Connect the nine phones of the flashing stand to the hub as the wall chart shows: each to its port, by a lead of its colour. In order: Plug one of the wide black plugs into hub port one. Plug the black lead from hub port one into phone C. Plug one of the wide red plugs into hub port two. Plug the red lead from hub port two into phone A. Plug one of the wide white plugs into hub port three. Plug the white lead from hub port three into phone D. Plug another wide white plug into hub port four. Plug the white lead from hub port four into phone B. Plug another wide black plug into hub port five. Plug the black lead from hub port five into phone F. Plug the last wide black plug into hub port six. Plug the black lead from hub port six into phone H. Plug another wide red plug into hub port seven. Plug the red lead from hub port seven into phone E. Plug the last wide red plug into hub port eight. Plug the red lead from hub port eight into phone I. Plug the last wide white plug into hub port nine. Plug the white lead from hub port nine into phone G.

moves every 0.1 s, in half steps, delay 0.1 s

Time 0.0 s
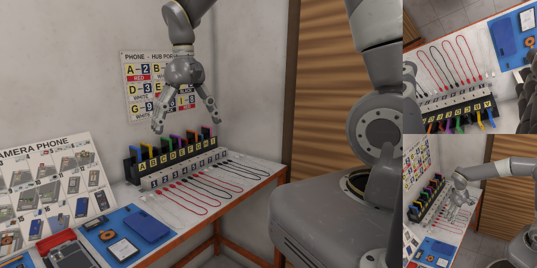C515 R486535425500600500406500465152t500408676i530590678m500590678r470590678e552429361

hold
R500496500
R500484500e500484500
R500468500e500466500
R500456500e500458500
R502448500e503458496
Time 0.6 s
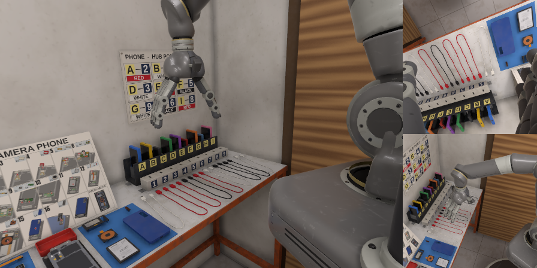C515 R486530425500600500406500465152t500408676i530590678m500590678r470590678e552426361

R502454500e502460498
R500460500e500460500
R500462500e498460500
R500460500e500460500
R500460500e500460500
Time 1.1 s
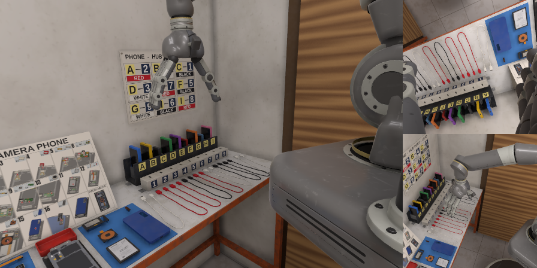C515 R486518425500600500406500465152t500408676i530590678m500590678r470590678e552414361

R500460500e500460500
R500464500e500460502
R500474500e497462504
Re497478504
hold
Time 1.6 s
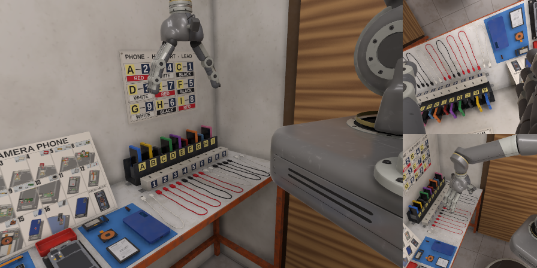C515 R486509425500600500406500465152t500408676i530590678m500590678r470590678e552403361

hold
hold
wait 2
Ri500505498r500505498
Ri500516492r500516492
Ri500522488r500522488
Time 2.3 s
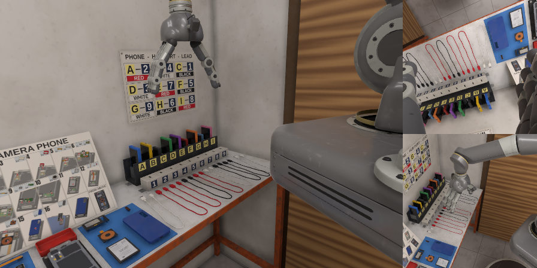C515 R486509425500600500406500465152t500408676i530591678m500590678r470591678e552403361

Ri500523486r500523486
Ri500516489r500516489
Ri500513490r500513490
Ri500509493r500509493
hold
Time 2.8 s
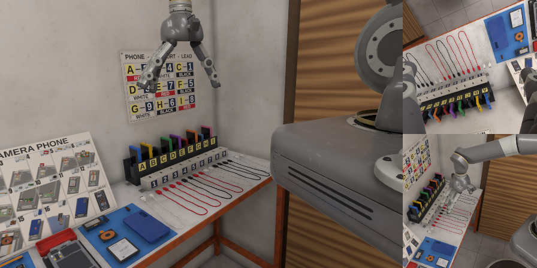C515 R486509425500600500406500465152t500407676i530618662m500590678r470618662e552403361

R502500500t500504500m500497500
R510500500t500512500i500501499m500489500r500501499
R523498498m500488500
R541498497t500510499m500489499
R558498494t500508499m500490499
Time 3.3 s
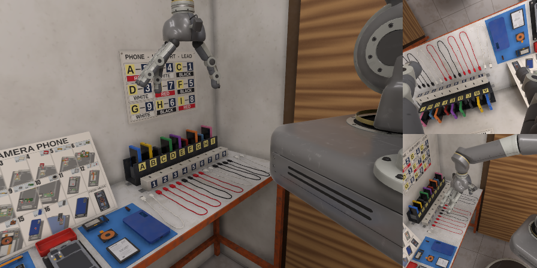C515 R488509425500600500406500465140t500417677i530624657m500580679r470624657e553402360

R574500493t500507500m500489500
R589500494t500507500m500488500
R595498493t500507500m500488500
R597498493t500507500m500488500
R595500493t500508500m500488500
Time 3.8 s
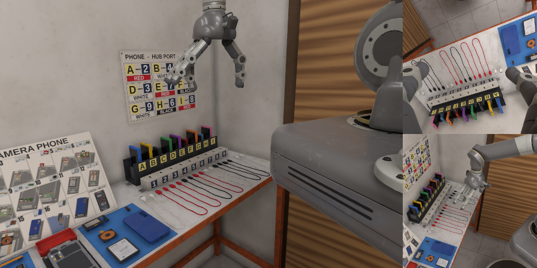C515 R510509423499600500406500465113t500427676i530625657m500564678r470625657e562399349

R591500492t500508500m500488500
R582500495t500509500m500488498
R568500496t500509499m500488492
R547500497t500510499m500488487
R529500497t500510500m500487485
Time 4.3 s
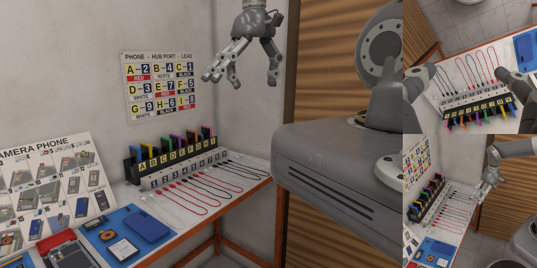C515 R534509421499600500406499465084t500438676i530625657m500545676r470625657e568398338

R514500499t500510500m500489489
Rt500510497m500489494
Rt500512491m500491498
Rt500512487m500494500
Rt500512485
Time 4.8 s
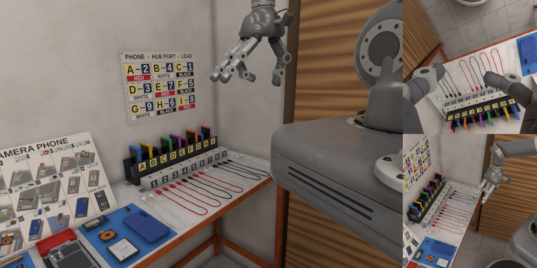C515 R538509421500600500406500465052t500453673i530625657m500528660r470625657e568397337

Rt500511489
Rt500509494m500499500 B500500496
Rt500507498 B500500484
Rt500505500 B500500466
R504500503t500502501 B500500451
